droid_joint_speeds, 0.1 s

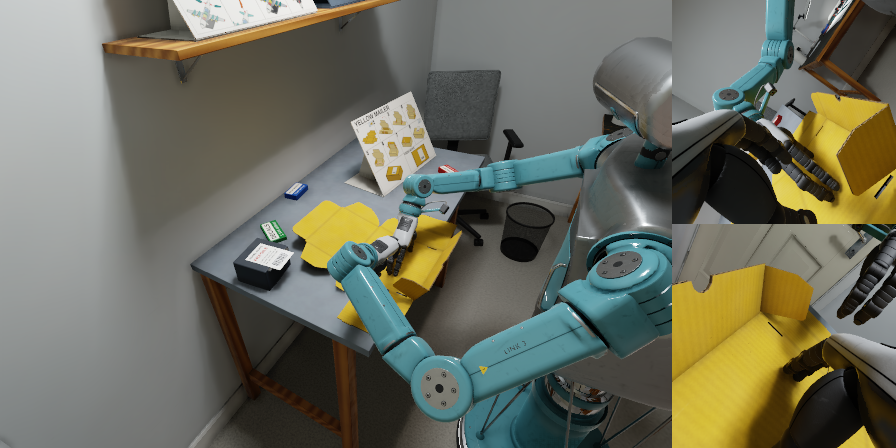R joints 63 19 -61 80 79 -67 -43, 509 -8 15, 2 3 -100, 2 100 3, 96, tips 15 -13 122, 21 104 125, 4 107 125. L joints 54 36 -39 89 104 -73 -73, 508 111 100, 14 -40 -90, 19 91 -38, 52, tips 15 -14 124, 21 -81 126, 4 -80 125. Torso joints 267. Base. Camera 239 736 734, 44 -67 -60, -85 -52 -5

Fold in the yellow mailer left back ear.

[0.00, 0.00, 0.00, 0.00, 0.00, 0.00, 0.00, 0.08, 0.000, 0.000, 0.000, 0.000, 0.000, 0.000, 0.000, 0.000, 0.000, -0.20, -0.22, 0.46, -0.94, 0.50, 0.10, -0.68, 0.47, 0.000, 0.000, 0.000, 0.000, 0.000, 0.000, 0.000, 0.000, 0.000, 0.000, 0.000, 0.000, 0.00]
